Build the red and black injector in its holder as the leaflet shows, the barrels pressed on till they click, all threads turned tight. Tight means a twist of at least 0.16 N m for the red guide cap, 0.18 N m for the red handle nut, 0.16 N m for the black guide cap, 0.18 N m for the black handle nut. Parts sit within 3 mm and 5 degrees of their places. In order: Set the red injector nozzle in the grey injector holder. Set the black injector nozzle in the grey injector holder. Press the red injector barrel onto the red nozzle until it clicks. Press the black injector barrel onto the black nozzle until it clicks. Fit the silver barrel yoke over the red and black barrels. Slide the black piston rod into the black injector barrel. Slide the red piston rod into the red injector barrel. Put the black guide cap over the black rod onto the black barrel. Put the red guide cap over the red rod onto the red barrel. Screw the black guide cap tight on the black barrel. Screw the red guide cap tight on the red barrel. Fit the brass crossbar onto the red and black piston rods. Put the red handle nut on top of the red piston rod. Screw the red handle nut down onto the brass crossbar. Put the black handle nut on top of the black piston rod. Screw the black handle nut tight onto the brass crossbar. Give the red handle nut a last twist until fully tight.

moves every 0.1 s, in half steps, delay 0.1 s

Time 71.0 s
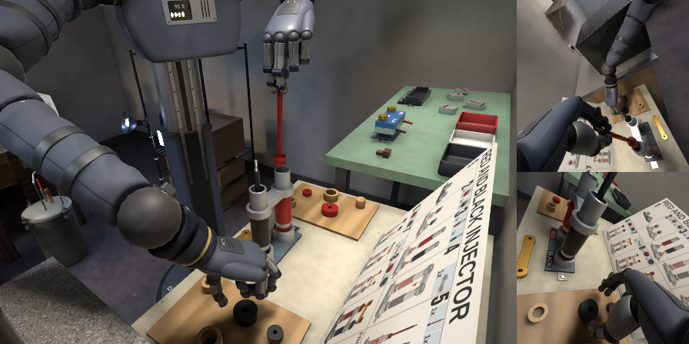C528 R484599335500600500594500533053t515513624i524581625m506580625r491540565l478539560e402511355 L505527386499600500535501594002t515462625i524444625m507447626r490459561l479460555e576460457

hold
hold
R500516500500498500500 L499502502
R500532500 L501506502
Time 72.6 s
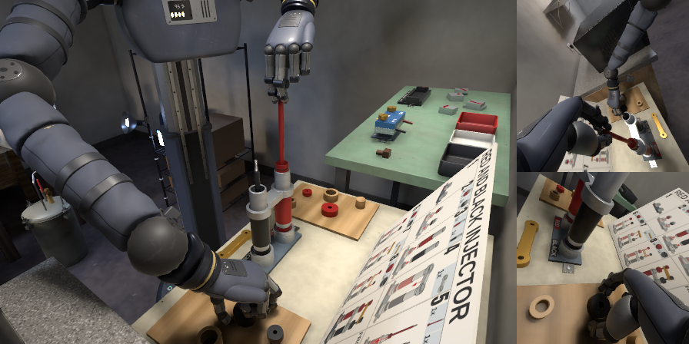C528 R484610335500600500594500534053t515513624i524581625m506580625r491540565l478539560e407519360 L505531386499600499535501594002t515462625i524444625m507447626r490459561l479460555e576463457

L499504502
hold
hold
hold
L500522500
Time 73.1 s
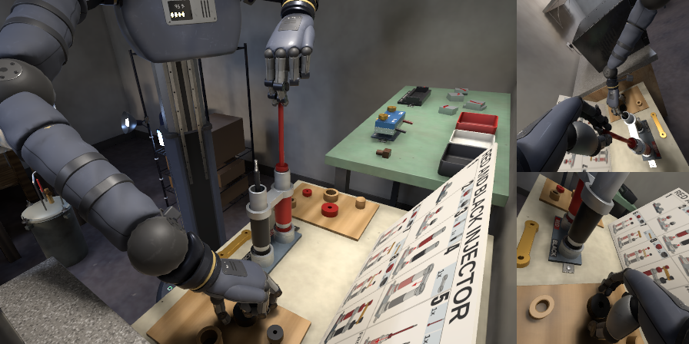C528 R484610335500600500594500534053t515513624i524581625m506580625r491540565l478539560e407519360 L505532387499600499535501594002t515462625i524444625m507447626r490459561l479460555e576464457

L500546500
L500562500
L502568501e495542486
L502572501e495540486
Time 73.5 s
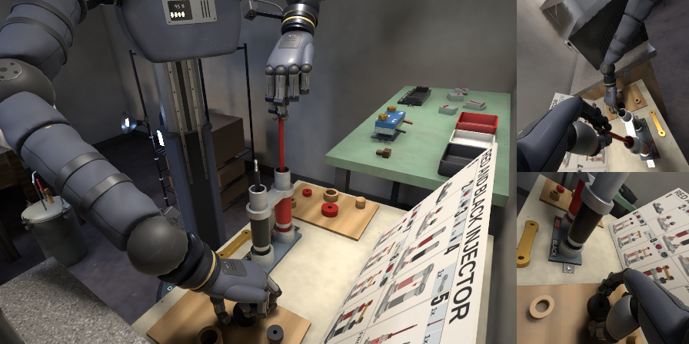C528 R484610335500600500594500534053t515513624i524581625m506580625r491540565l478539560e407519360 L505541386499600500535501594002t515462625i524444625m507447626r490459561l479460555e576470456

L500570500e496544491
Re501494496 L500560500e498546493
L499548502
L500536500
